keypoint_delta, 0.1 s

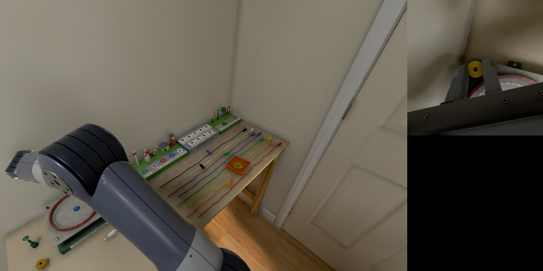R -436 560 431, 13 88 45, 96 0 -29, 23. Base. Camera 1428, 0 62 79, 100 0 0

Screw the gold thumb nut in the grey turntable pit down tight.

R501501500484499504512500496 B500500500
